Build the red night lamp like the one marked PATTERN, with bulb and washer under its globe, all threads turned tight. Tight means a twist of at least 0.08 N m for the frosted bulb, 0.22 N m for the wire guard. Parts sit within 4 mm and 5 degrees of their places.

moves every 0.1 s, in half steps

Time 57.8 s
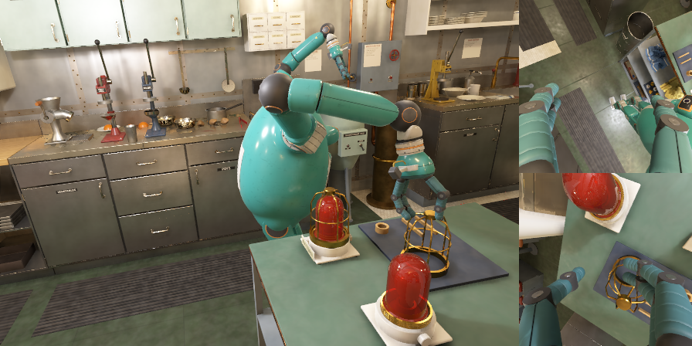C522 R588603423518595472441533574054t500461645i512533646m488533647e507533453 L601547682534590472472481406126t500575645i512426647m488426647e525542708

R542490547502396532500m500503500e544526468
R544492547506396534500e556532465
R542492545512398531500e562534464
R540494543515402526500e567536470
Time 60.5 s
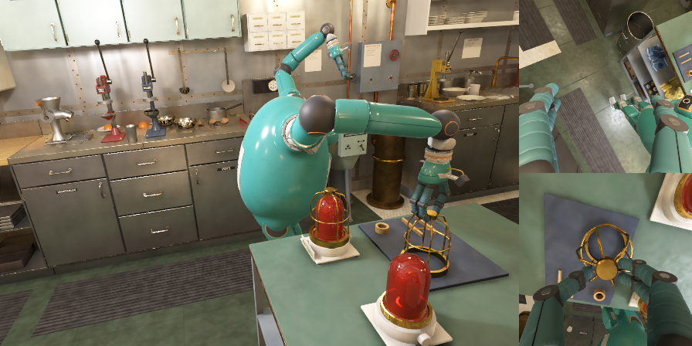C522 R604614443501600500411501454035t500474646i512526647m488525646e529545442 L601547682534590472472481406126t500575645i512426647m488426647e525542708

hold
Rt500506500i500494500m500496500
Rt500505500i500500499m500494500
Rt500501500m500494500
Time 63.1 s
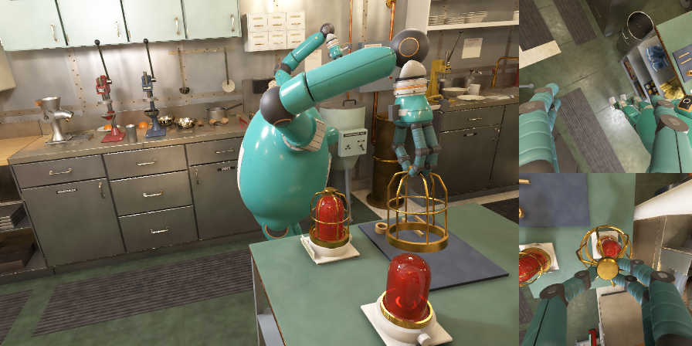C522 R571567407507598482528480406021t500482645i512523647m488516646e507539449 L601547681534590472472481406126t500575645i512426647m488426647e525542708

R456500451489454507500
R470504465493468505500e482510502
R483504480496482502500
R493502493496492502500
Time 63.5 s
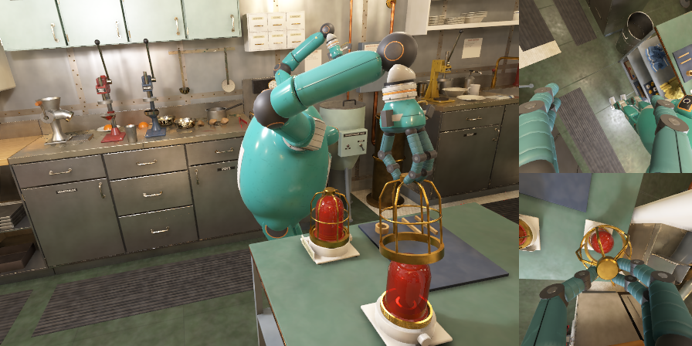C522 R565568400508597479546477414021t500482645i512523647m488516646e503541450 L601547681534590472472481406126t500575645i512426647m488426647e525542708

hold
R500498502
hold
hold
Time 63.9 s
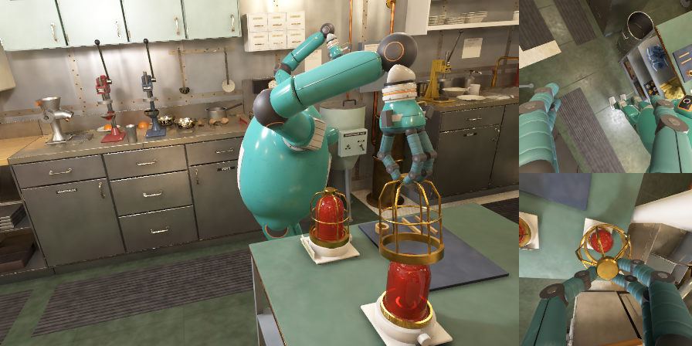C522 R565568400508597478547477415021t500482645i512523647m488516646e502541450 L601547681534590472472481406126t500575645i512426647m488426647e525542708

hold
R500502498
R501508496502500500500
R503522492506500499500
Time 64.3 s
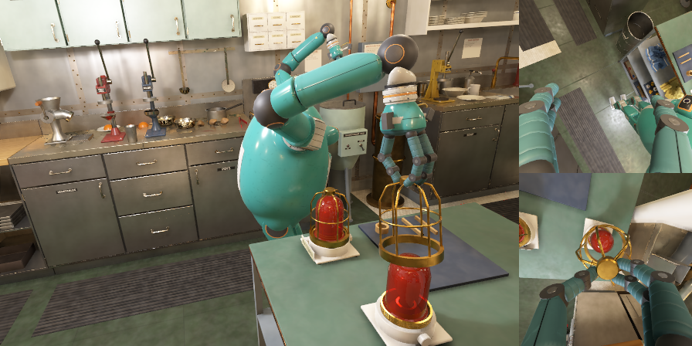C522 R565569400508597479547477415021t500482645i512523647m488516646e503541450 L601547682534590472472481406126t500575645i512426647m488426647e525542708

R504536485510498499500
R507552477514498500500
R508566471518500502500
R508576471519500504500
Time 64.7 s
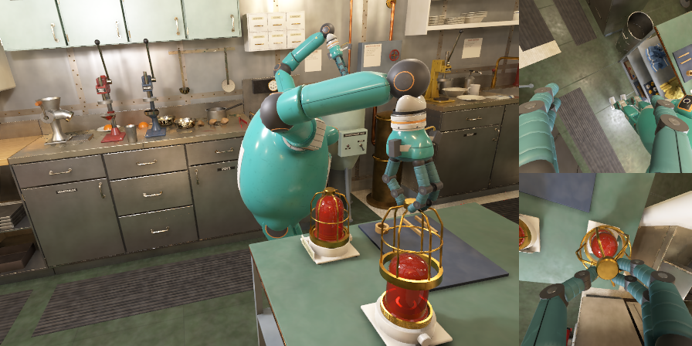C522 R567582395507599491548489413021t500482645i512523647m488516646e506543447 L601547681534590472472481406126t500575645i512426647m488426647e525542708

R509580473517500504500
R506576481513500504500
R503568490506500503500
R501554496502500502500
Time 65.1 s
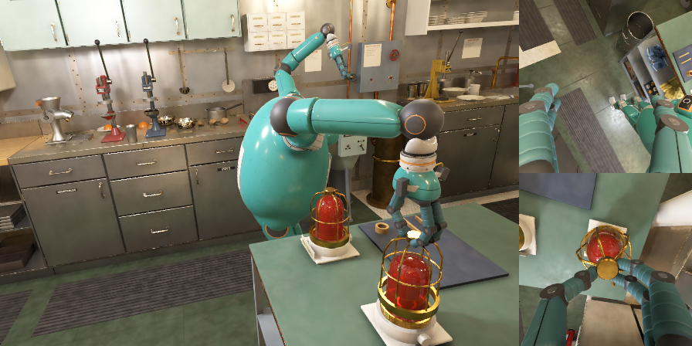C522 R568599391504600499548497412021t500482645i512523647m488516646e512545444 L601547681534590472472481406126t500575645i512426647m488426647e525542708

R500540500e499512494
R500528500e496510497
R500518500
R498510502
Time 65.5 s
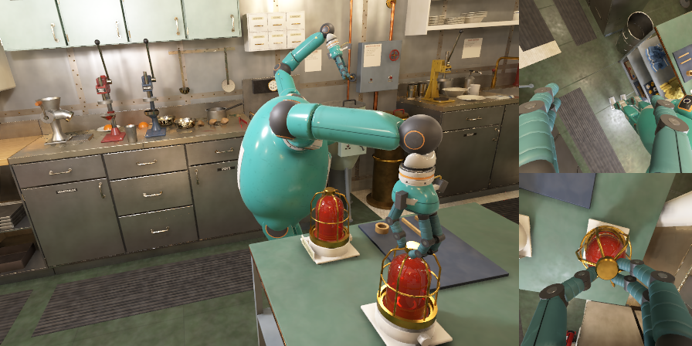C522 R568604391504600499548497413020t500482645i512523646m488515646e512547443 L601547682534590472472481406126t500575645i512426647m488426647e525542708

R500508498500502500500m500486494
R500508498502516500500
R500508500500534500500
R498508502500564500500
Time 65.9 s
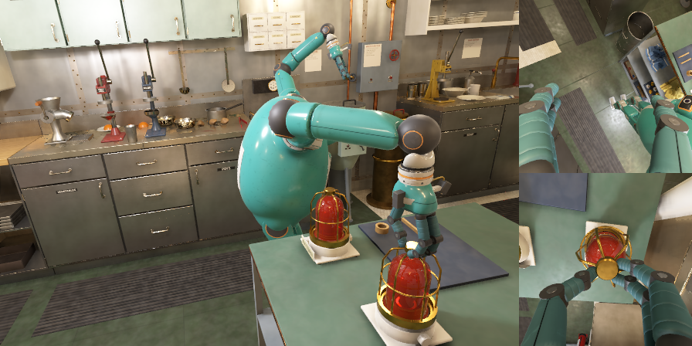C522 R568604392505600499538497407020t500482645i512523646m488515645e511546444 L601547682534590472472481406126t500575645i512426647m488426647e525542708

R500508504500590502500
R500508504500604502500
R502508504500606502500e502494502
R502508504500606502500e504496501
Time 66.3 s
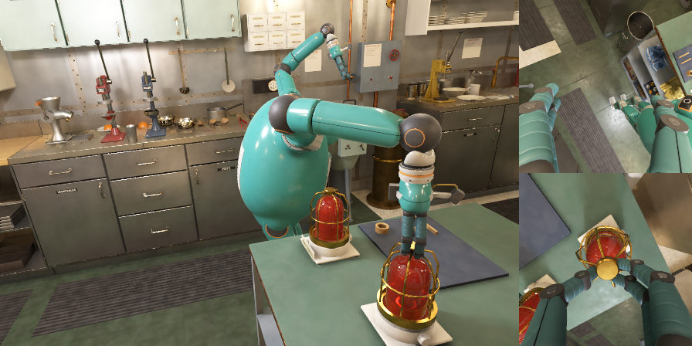C522 R569604393503600496469497405020t500482645i512523646m488515646e511544445 L601547682534590472472481406126t500575645i512426647m488426647e525542708

R504508503500606502500e508494501
R504508503500606502500e512494501
R504508501500606500500
R504508501500606502500
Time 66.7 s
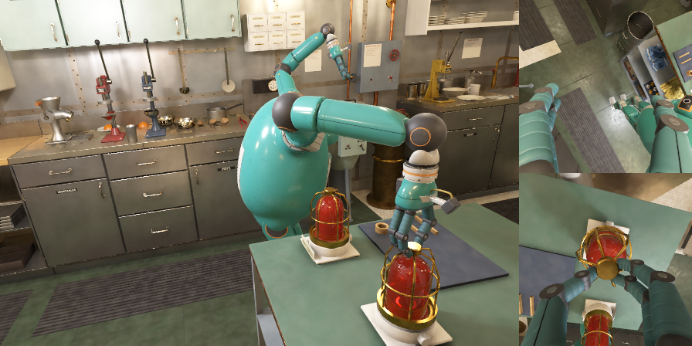C522 R570604393500600495408498462020t500482645i512523646m488515645e513543445 L601547682534590472472481406126t500575645i512426647m488426647e525542708

R506506499500606502500
R506506499500606502500
R506508497500606502500e517502494
R504508498500606502500e515506494
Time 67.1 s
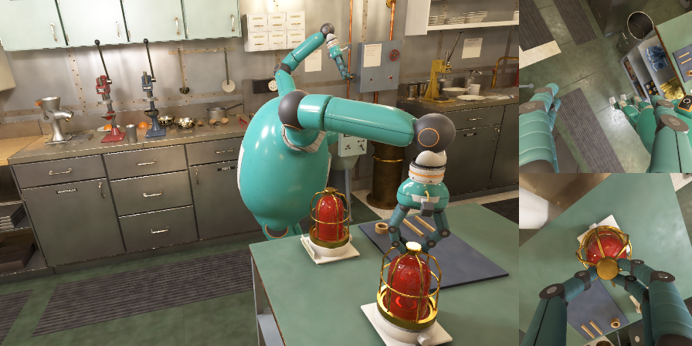C522 R571604393497600497407498537020t500482645i512523646m488515646e517542444 L601547682534590472472481406126t500575645i512426647m488426647e525542708

R503506496500606500500
R503506496500606502500
R503506496500604502500
R501506494500606500500
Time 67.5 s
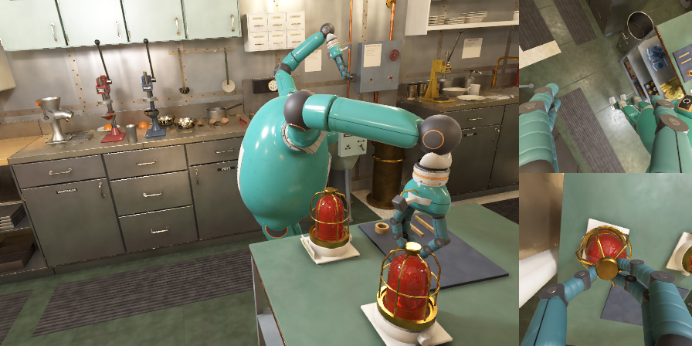C522 R572604392496600500459498591020t500482645i512523646m488515645e520542444 L601547682534590472472481406126t500575645i512426647m488426647e525542708

R501506494500606500500
R499506494502606502500e509506495
R499506494502604502500
R497506494500604500500
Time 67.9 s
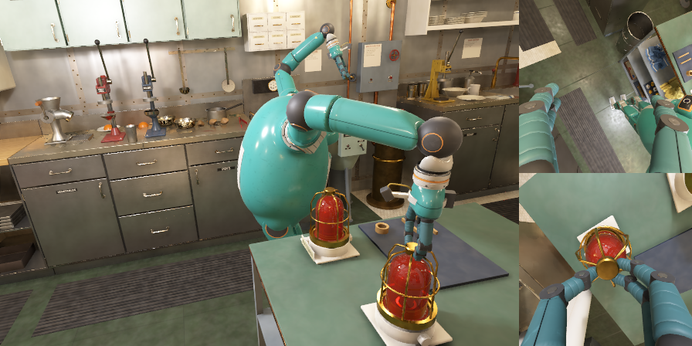C522 R571605390498600503524497597020t500482645i512523646m488515646e522542443 L601547682534590472472481406126t500575645i512426647m488426647e525542708

R498506496500606500500i500479492m500486495
R498506496500606502500
R496506497500606502500
R496506499500606500500e495494505
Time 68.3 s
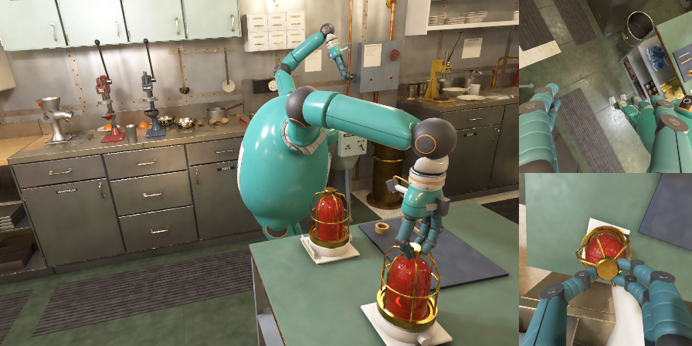C522 R570605390501600504590498544020t500482645i512523646m488515646e522540444 L601547682534590472472481406126t500575645i512426647m488426647e525542708

R496506499500606500500
R496506500500606500500
R496506500500598500500
R498506500500564500500
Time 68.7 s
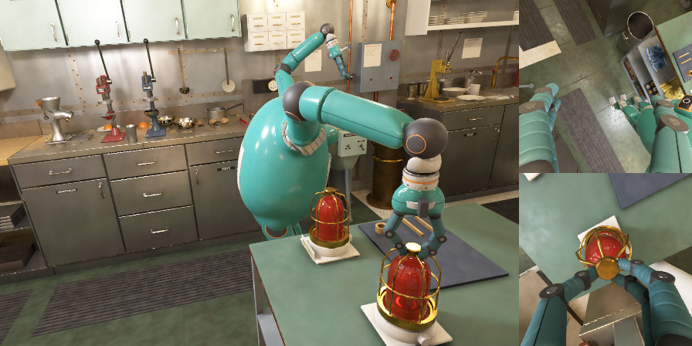C522 R569605390504600502597497475020t500482645i512523646m488515646e520537446 L601547682534590472472481406126t500575645i512426647m488426647e525542708

R500506498
hold
hold
R502496498500500502500t500511496i500489497m500493498
R502486500500498502500t500499500i500499500m500499500
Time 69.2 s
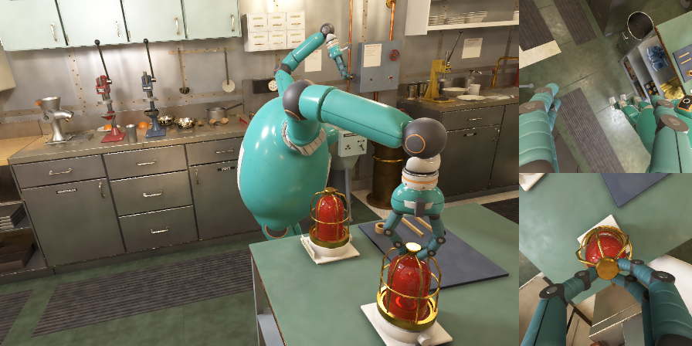C522 R569605390503600502595498470021t500482645i512523646m488516646e521537447 L601547682534590472472481406126t500575645i512426647m488426647e525542708

R502484502498492502500t500499500i500501500m500501500e494500499
R500484502496482502500t500498500i500503500m500503500
R502492504496462502500t500498500i500504500m500504500
R504500501498442502500t500493500i500506500m500509500
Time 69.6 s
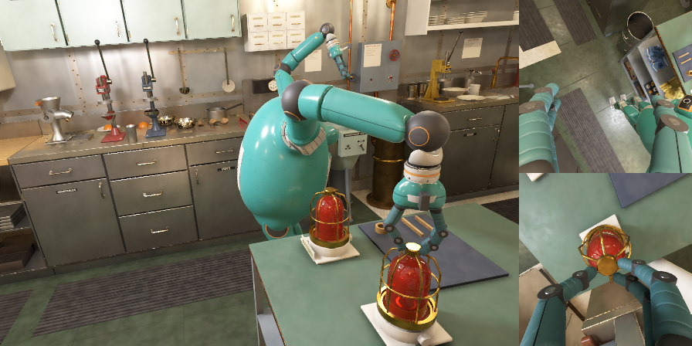C522 R569602390501600500599499485027t500479646i512526647m488518646e520537447 L601547682534590472472481406126t500575645i512426647m488426647e525542708

R506502499500418502500i500503500m500509500
R506502499500402500500t500495500i500499500
R504500501500394498500i500498500
R504500501500392498500e493514495
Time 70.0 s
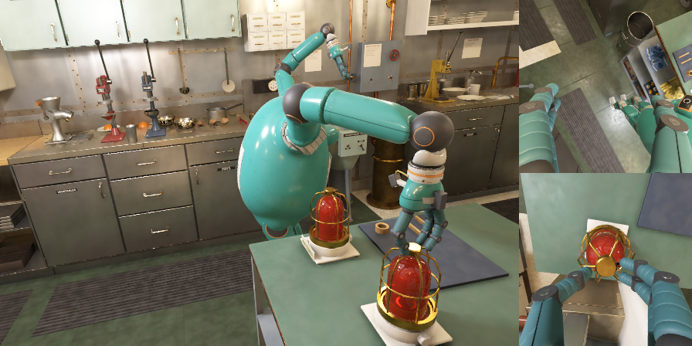C522 R570602390501600500586499550038t500472646i512528647m488527646e520538446 L601547681534590472472481406126t500575645i512426647m488426647e525542708

R504500503500392500500
R504500503500392500500
R502500504500392500500
R502502504500392498500
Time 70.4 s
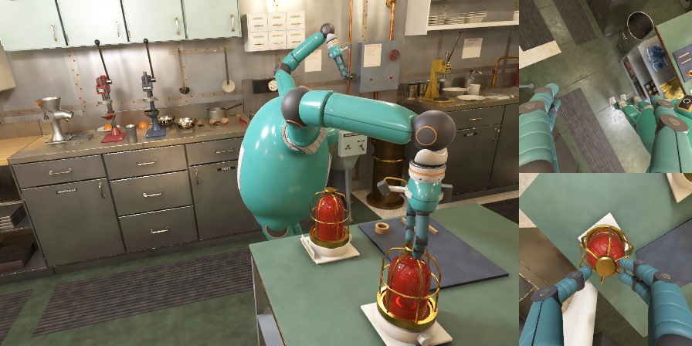C522 R571602391500600501524499597038t500472646i512527647m488527646e519540445 L601547681534590472472481406126t500575645i512426647m488426647e525542708

R501500506500392498500
R501500506500390498500e490510497
R499500504500390500500
R499500504500392500500
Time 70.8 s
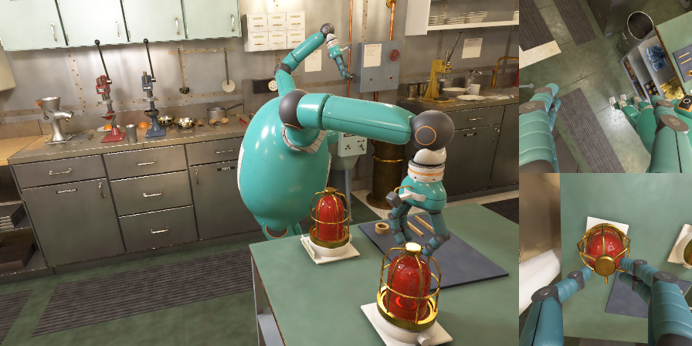C522 R571602392501600501447500585038t500472646i512527647m488527646e517542444 L601547682534590472472481406126t500575645i512426647m488426647e525542708

R499500504500392498500
R497500504500392498500
R494500503500392498500e490508497
R494500503500392500500
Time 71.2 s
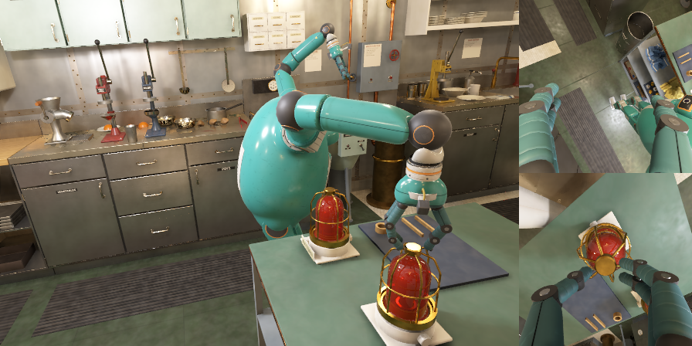C522 R571602393501600500405500531038t500472646i512527647m488527646e516543444 L601547682534590472472481406126t500575645i512426647m488426647e525542708

R496500502500392500500
R496502500500392500500
R496500499500392498500e492510499
R496500499500392498500
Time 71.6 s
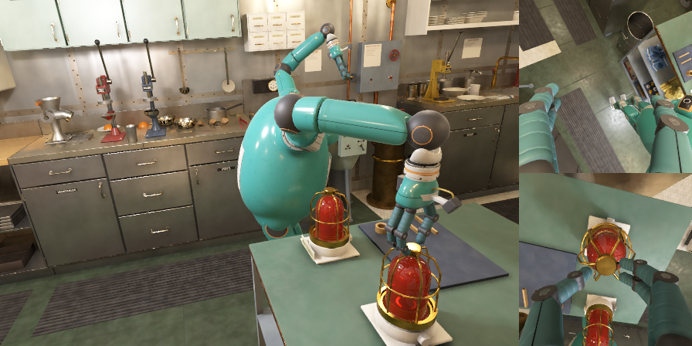C522 R569602393500600500417500445038t500472646i512527647m488527646e514544444 L601547682534590472472481406126t500575645i512426647m488426647e525542708

R496500497500392498500
R496500497500392498500
R496500497500392500500
R498500496500396500500e499512494
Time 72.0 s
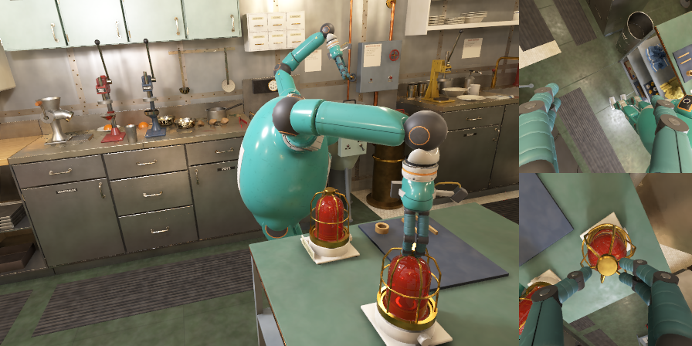C522 R569602393501600500472500404038t500472646i512527647m488527646e514545444 L601547682534590472472481406126t500575645i512426647m488426647e525542708

R500500496500418500500
R500500496500444500500
R500500498500468500500
R502500500500484500500
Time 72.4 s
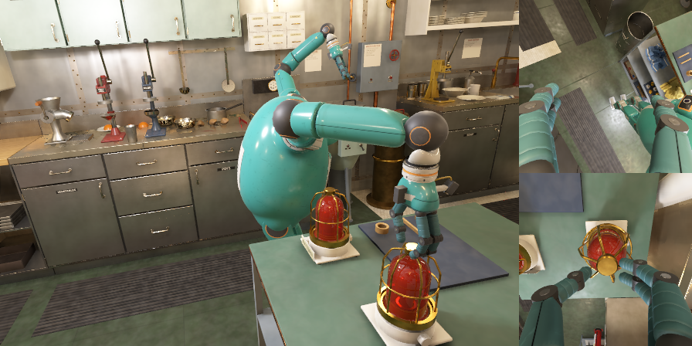C522 R568602392500600500526500404038t500472646i512527647m488527646e514546443 L601547681534590472472481406126t500575645i512426647m488426647e525542708

hold
R500500500
hold
hold
R500508500500498500500t500505500i500495500m500496501
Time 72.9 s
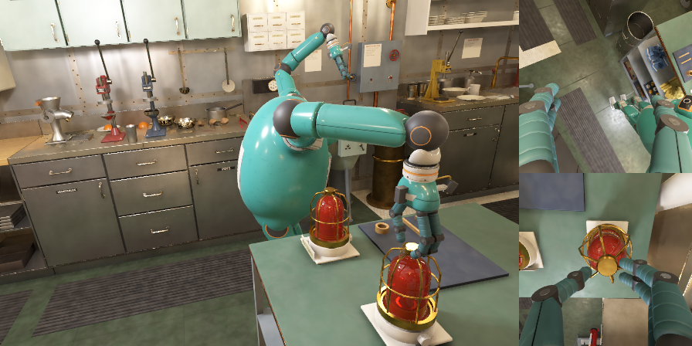C522 R568602392500600500529500404038t500472646i512527647m488527646e514546443 L601547682534590472472481406126t500575645i512426647m488426647e525542708

R500516498
R502514498t500505500i500494500m500496500
R502506500500502498500t500505500i500500499m500494500
R500500502500504500500t500505500i500501500m500494500
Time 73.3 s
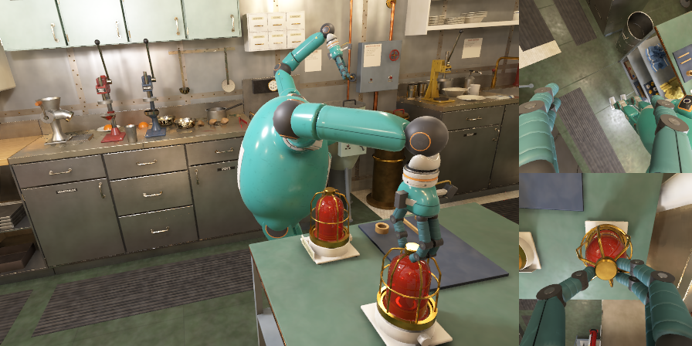C522 R569605392501600500528500404027t500478646i512524647m488521647e514547443 L601547681534590472472481406126t500575645i512426647m488426647e525542708

R498500502500508500500t500501500m500495500
R500500500500516500500t500499500m500494500
R500500500500528500500m500494500
R502500502500560500500m500494500
